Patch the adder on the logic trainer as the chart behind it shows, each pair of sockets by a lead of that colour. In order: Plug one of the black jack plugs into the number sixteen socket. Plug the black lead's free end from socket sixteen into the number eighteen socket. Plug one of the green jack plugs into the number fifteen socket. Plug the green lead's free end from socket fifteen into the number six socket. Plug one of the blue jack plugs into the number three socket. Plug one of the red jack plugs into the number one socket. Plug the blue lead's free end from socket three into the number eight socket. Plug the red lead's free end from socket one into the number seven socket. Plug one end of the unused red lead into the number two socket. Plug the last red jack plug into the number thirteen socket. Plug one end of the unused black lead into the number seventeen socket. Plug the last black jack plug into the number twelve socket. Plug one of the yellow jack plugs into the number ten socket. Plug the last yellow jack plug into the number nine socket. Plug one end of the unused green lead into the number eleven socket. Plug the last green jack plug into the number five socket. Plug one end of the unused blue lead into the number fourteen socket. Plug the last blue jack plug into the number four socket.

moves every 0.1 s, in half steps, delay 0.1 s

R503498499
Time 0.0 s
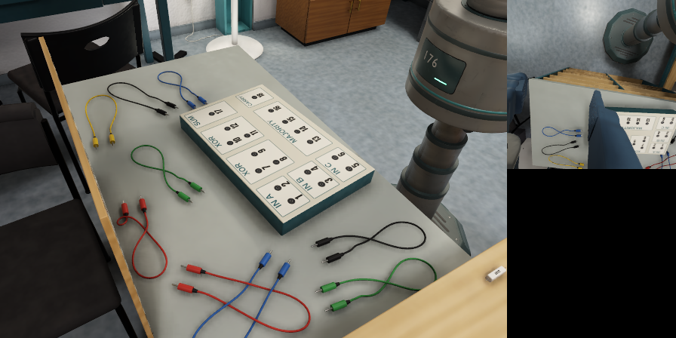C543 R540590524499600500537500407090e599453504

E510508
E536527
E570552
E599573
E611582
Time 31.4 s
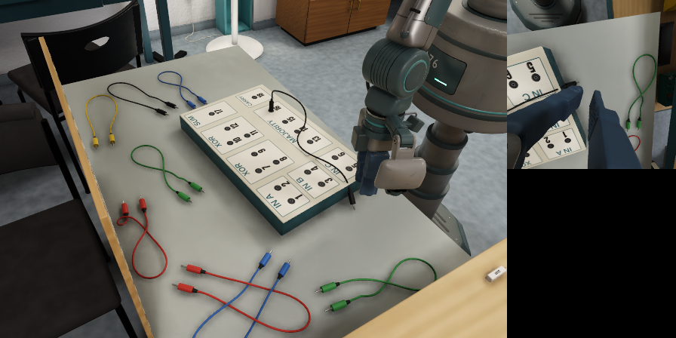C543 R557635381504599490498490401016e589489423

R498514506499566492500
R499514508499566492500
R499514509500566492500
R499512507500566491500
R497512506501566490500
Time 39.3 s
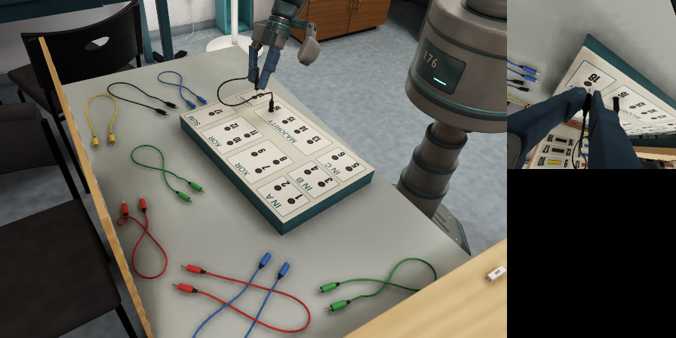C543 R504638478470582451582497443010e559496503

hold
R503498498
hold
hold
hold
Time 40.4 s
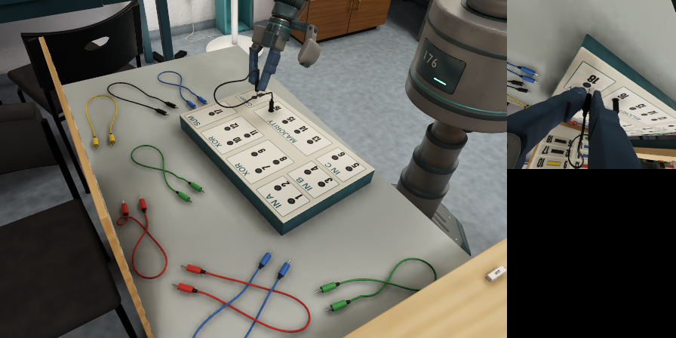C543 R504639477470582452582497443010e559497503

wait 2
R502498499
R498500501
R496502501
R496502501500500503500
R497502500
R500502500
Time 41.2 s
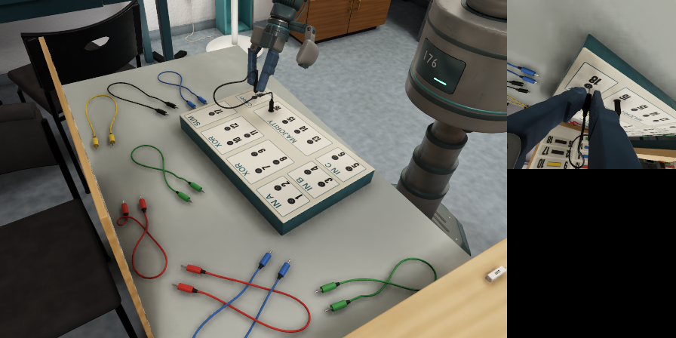C543 R503640477470582451582497443010e558498503

R500502500
R503506500
R503512500
R504514499
R503510498
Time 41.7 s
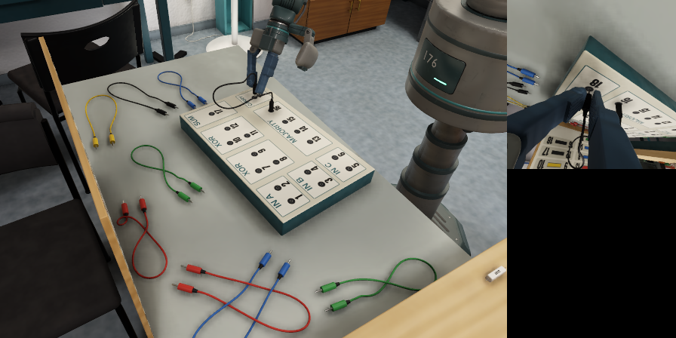C543 R503642478469582451582498443010e558500503

hold
hold
hold
hold
R505498497502500499510
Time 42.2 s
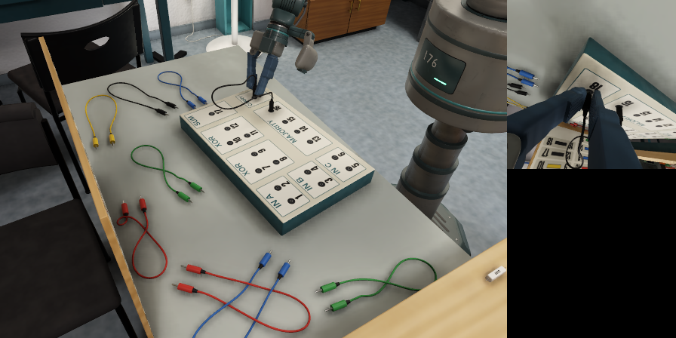C543 R503643478469582451582498443010e557501503

R505496497502500499505
hold
R506496498502500499500
R504496499512500489500
R503494498525500480500
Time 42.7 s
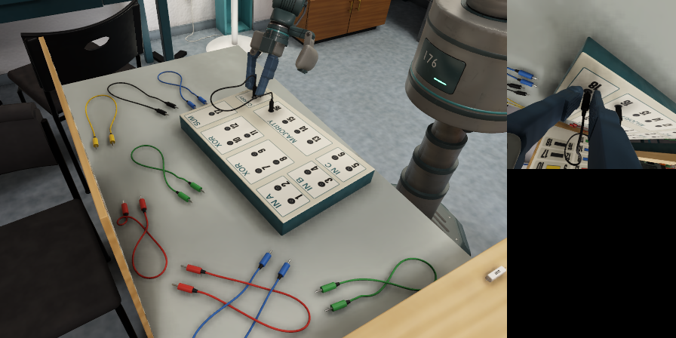C543 R503643477469582452582498443016e557500503

R500492497531500475500
R502494499534500476500
R500494503532500477500
R500494500532500477500
R501496502529500479500
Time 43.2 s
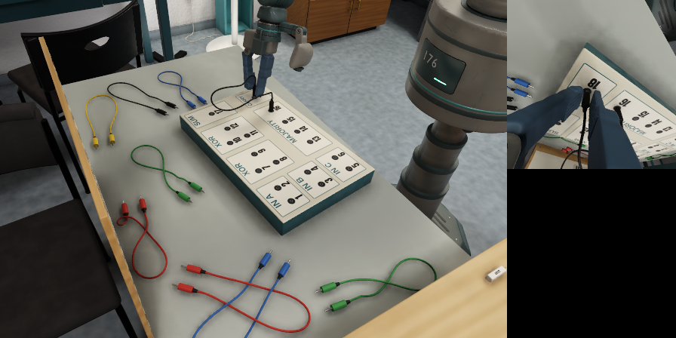C543 R503642477487595473582495443016e558496492

R501496502523500484484
R502496503515500490500
hold
hold
R503496500
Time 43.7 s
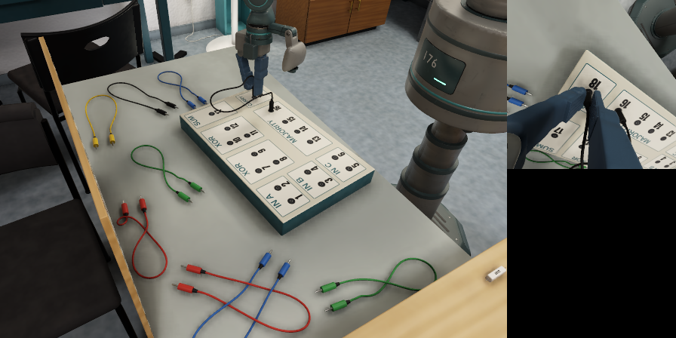C543 R503642477499599489581494442011e557498485

hold
R503498500
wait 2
R503500500500502503500
R503502500
R503506500500500503500
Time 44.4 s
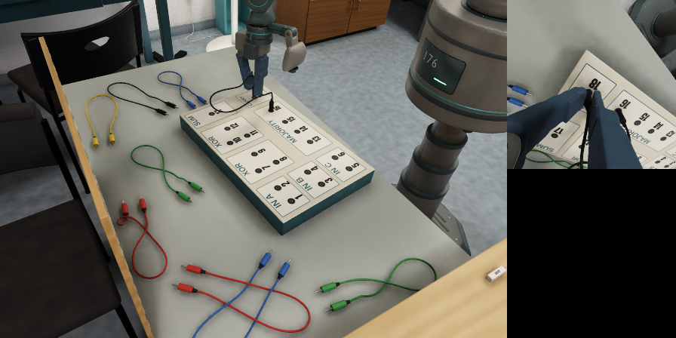C543 R503642477498599488581495442010e557497485

R502510499
R502514499
R503516498
R504520499
R504522499
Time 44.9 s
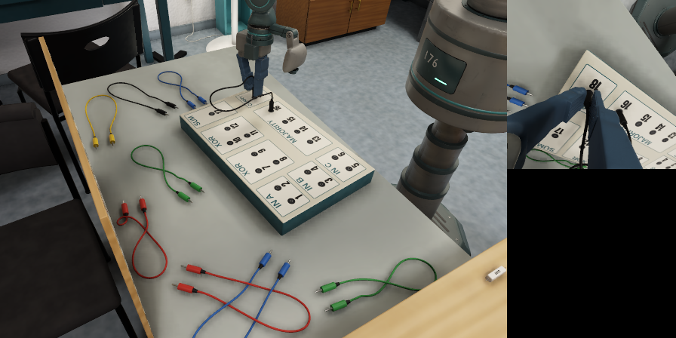C543 R503642477497599488581496442010e557498486

R504520499499500498500
hold
hold
hold
R504502499
R504492499
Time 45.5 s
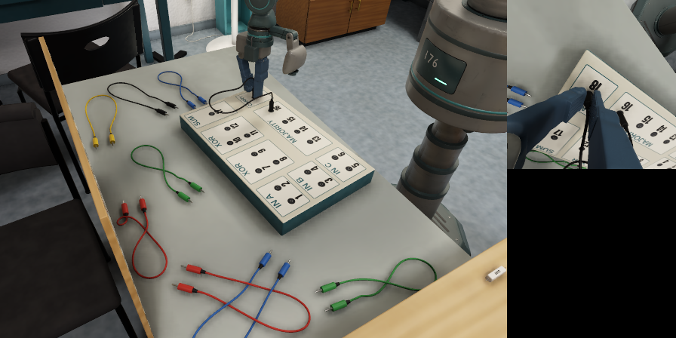C543 R503643477497599488581495442010e557499486

R504490499
hold
hold
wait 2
R504494499500500500511
R506498498
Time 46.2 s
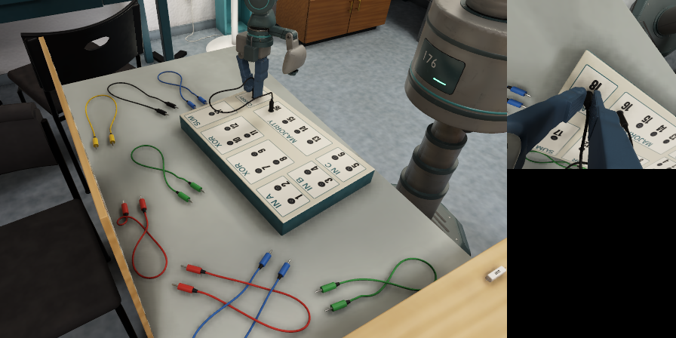C543 R503643477497599488581495442011e557498486

R508494497
R506486498
R504464502
R505440504500502500500
R514406499500506500500
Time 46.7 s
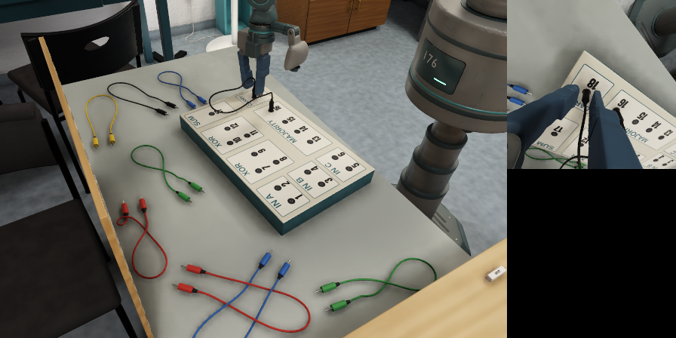C543 R504641477497599488581495442022e558496486

R533390491502514499500
R567414473502524499500
R595466456502532499500
R587536451500536497500
R554582458500534497500
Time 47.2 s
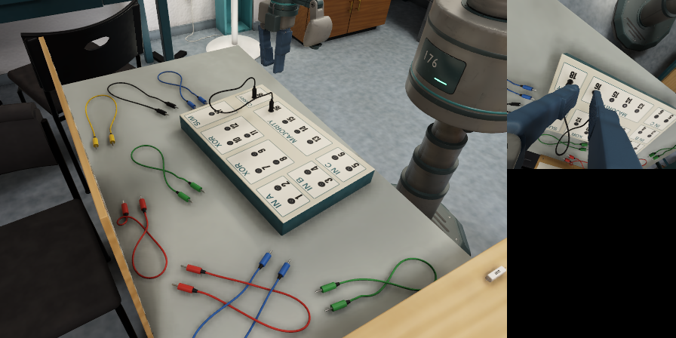C543 R518622472495599489569496428022e570477483

R509592466500524497500
R478568467500512500500
R470538473
R478520482
R490506490
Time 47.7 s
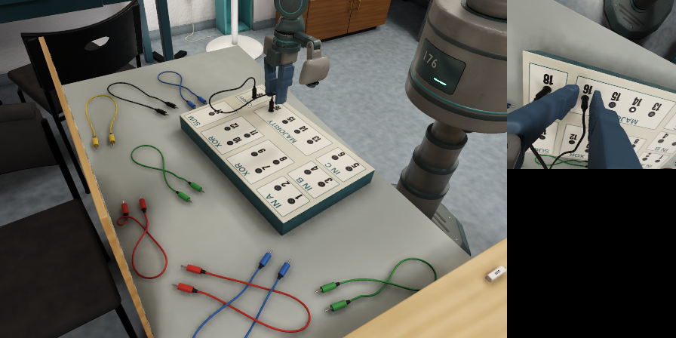C543 R517640464495599490558495418022e562489476

hold
hold
hold
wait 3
R493506495
R485514490500500500478
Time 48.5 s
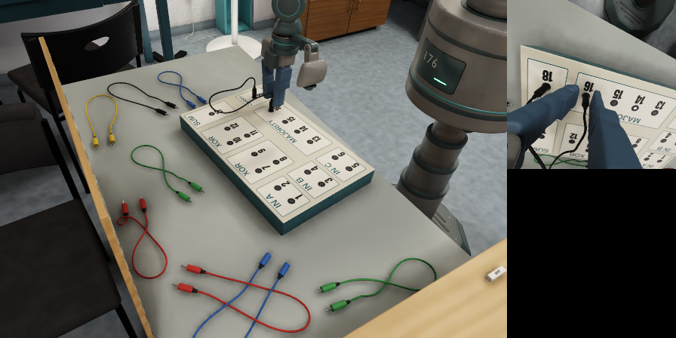C543 R516640463495599490558495419022e562490475

R487514491
hold
hold
hold
hold
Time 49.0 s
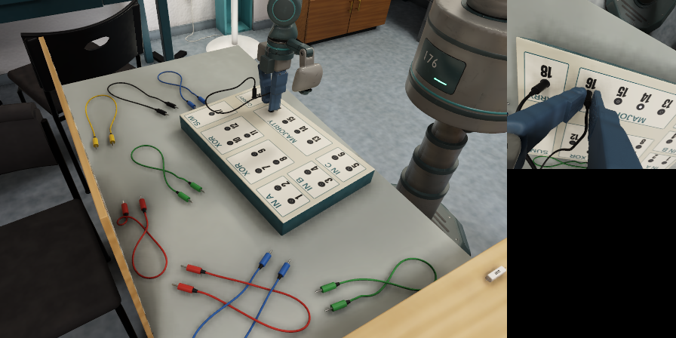C543 R514643461495599490558495419010e560493474

R500500500
hold
R500500500500500500500
hold
hold
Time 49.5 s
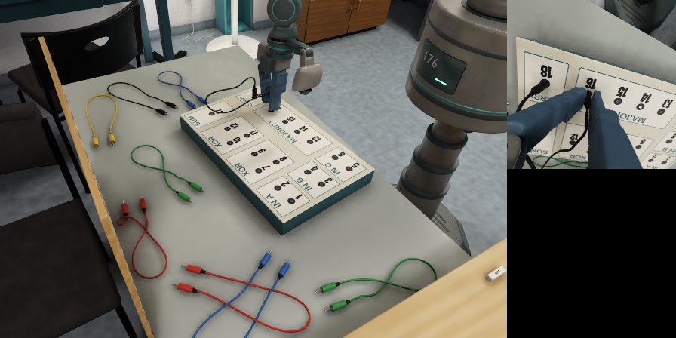C543 R514643461495599490558494419010e560493474

R502502501498500499500
R503502500497500500500
R503506500
R503508500
R503512500
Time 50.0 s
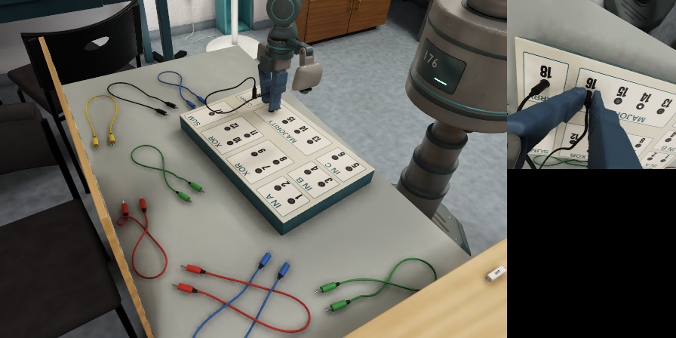C543 R514643462495599488558493419010e560493475

R503512500
R503514500
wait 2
R503502500
R503492500
hold
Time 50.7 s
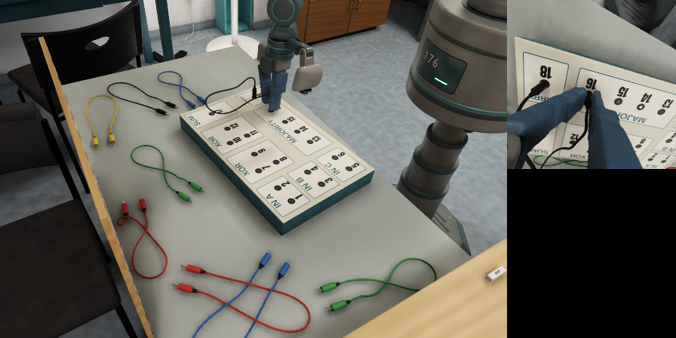C543 R514643462494599488558494419010e560494475

R503490500
hold
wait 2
R504494498500500500511
R505498496
R505496496
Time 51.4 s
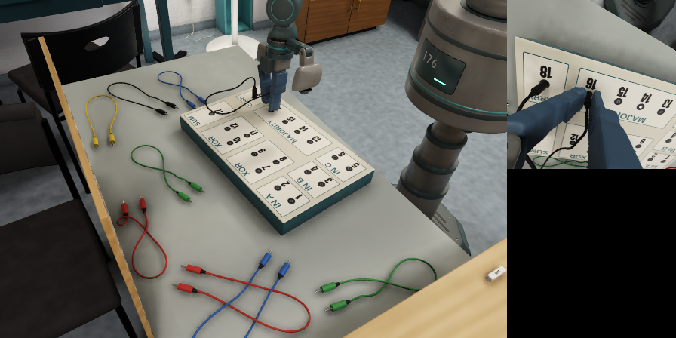C543 R514643462495599488558493419010e560493475

R507488497
R506466502
R505440503500498500500
R505410496503490507500
R508396481508478513500
